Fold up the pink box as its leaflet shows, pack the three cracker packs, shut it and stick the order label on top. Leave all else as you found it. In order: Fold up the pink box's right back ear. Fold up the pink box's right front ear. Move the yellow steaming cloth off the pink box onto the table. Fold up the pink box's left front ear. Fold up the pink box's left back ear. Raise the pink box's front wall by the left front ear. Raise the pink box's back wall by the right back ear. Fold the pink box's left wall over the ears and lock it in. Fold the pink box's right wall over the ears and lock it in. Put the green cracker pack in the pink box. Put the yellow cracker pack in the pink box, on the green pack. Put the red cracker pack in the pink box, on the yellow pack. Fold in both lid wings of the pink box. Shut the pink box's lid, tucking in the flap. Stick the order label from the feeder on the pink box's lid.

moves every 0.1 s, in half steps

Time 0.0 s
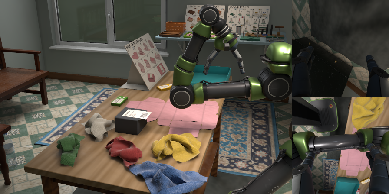C522 R580602565500600500400500509126t500425646i512574647m488574647e531632571 L460746411455589489589544488126t500575646i512426647m488426647e546681437

R496508502 L509540502502500491500
R496496502 L485514496
R496492502e490428500 L490514497e533524500
R496484502e490422500 L502520501e537520501
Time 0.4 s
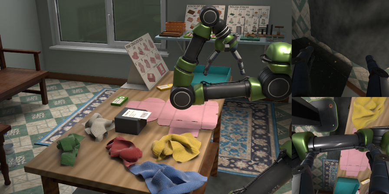C522 R580601565500600500400500510126t500425646i512574647m488574647e531633571 L458744410453587488588546488126t500575646i512426647m488426647e547681437

R498476503e490412500 L506516502e539512502
R498466503e490404500 L509508502e539504502
R498458503e490396500 L510500503501500488500e539496502
R496450502e490386500 L510494503e539488502
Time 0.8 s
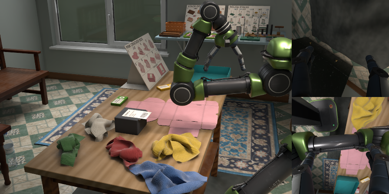C522 R581596565500600500400500510126t500425646i512574647m488574647e531629571 L458739410453587488588546488126t500575646i512426647m488426647e546676437

R496442502e490378500 L510486503e539484502
R496432502e490370500 L512480504e542482502
R496428502e490364500 L512476504e543480503
R495428504e490366500 L515478504e543478503
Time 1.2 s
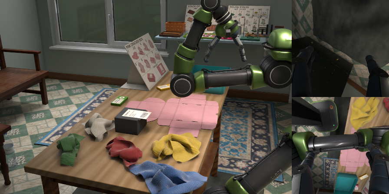C522 R581586565500600500400500510126t500425646i512574647m488574647e531619571 L458730410453587488588546488126t500575646i512426647m488426647e546668437

R495432504e490368500 L515482504503500487500e542476502
R495436504e492372501 L515488504e542478502
R496438502e490374500 L515490504e542480502
R496438502e490374500 L515492504e544482501
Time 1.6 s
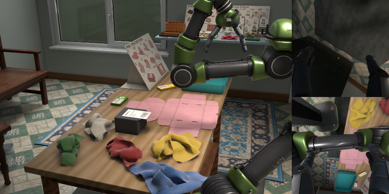C522 R581577565500600500400500510126t500425646i512574647m488574647e531609571 L458720410453587488588546488126t500575646i512426647m488426647e546658437

R496438502e490372500 L515494504503500487500e544482501
R495440504e490376500 L516496505e544482501
R495438504e492374501 L516498505e544482501
R495436504e490372500 L519498505502500484500e546482503
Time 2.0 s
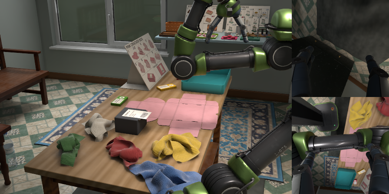C522 R581567565500600500400500510126t500425646i512574647m488574647e531600571 L458711410453587488588546488126t500575646i512426647m488426647e546649437

R495438504500500500500e490372500 L519500505e546484503
R495440504e490374500 L521502506e546486503
R495442504e491376498 L521506506e549488502
R493442502e491376498 L522508507e549488502
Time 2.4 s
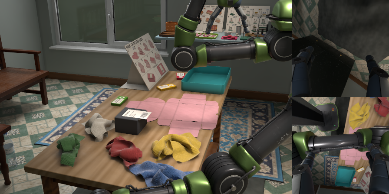C522 R581558565500600500400500510126t500425646i512574647m488574647e531591571 L458702410453587488588546488126t500575646i512426647m488426647e545639437

R493438502e491372498 L524506505503500482500e549486502
R493438502e490372500 L525508507e549486502
R493438502e490372500 L525510507e550486501
R493438502e490370500 L528512506e552488502
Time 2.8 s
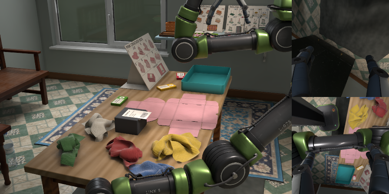C522 R581549565501600500400501510126t500425646i512574647m488574647e531582571 L458693410453587488588546488126t500575646i512426647m488426647e545630437

R493436502e490368500 L528510506e552488502
R492436504e490368500 L528514506503500480500e552486502
R492436504e490368500 L530514508e552488502
R492438504e490370500 L530518508e552488502
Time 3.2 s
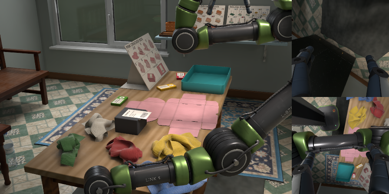C522 R581540565501600500400501510126t500425646i512574647m488574647e531573571 L458683410453587488588546488126t500575646i512426647m488426647e545620437

R492438504e490370500 L531518509504500478500e554490501
R492438504e490368500 L532520507e554492501
R492440504e490370500 L534524508e554494501
R492436504e490368500 L535524507e557496501
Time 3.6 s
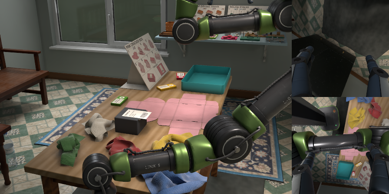C522 R582531565501600500400501510126t500425646i512574647m488574647e531564571 L458674410453587488588546488126t500575646i512426647m488426647e544611437

R490436503e490368500 L535526510e559496502
R490436503e490366500 L537526508e559494502
R490436503e490366500 L538528509504500475500e558492504
R489436504e490368500 L538530509e556492503
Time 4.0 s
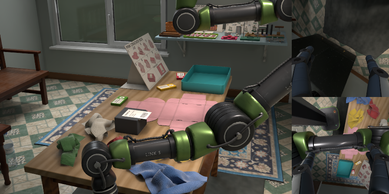C522 R582521565501600500400501510126t500425646i512574647m488574647e531555571 L459665410453587488588546488126t500575646i512426647m488426647e544601437

R489436504e490366500 L538530509e557494501
R489438504499500502500e490368500 L540534510e559496502
R489436504e490366500 L543534510505502474500e562496502
R489436504e490366500 L543536510e562496502
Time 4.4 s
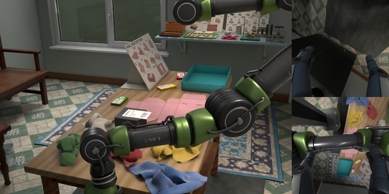C522 R582512565502600499400502510126t500425646i512574647m488574647e531546572 L459655410453587488588546488126t500575646i512426647m488426647e544591437

R489440504500500503500e490368497 L543540510e562496502
R489446504e490376497 L543548510505500474500e559496502
R489456504e490384497 L544558511e562506502
R489464504e490392497 L547570511e562520502
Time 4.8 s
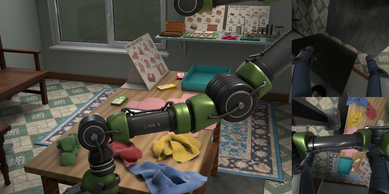C522 R582504565503600500400503510126t500425646i512574647m488574647e531538571 L458647410452587488587547487126t500575646i512426647m488426647e543581437

R486474505 L549584512e563536503
R486484505 L551596512
hold
hold
hold
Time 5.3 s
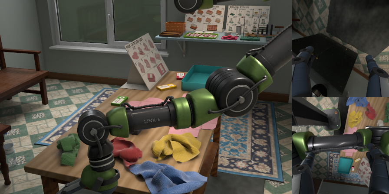C522 R582502565503600500401503510126t500425646i512574647m488574647e531535571 L458644410452587488587547487126t500575646i512426647m488426647e543577437

hold
R473488509498502470500t500502500i500498500m500498500 L546600533509492479500t500498500i500503500m500503500
R460480512492502435500t500511500i500489500m500489500 L540594553513482487500t500489500i500511500m500511500
R438474518489504403500t500512500i500488500m500488500 L535592572516474492500t500488500i500512500m500512500
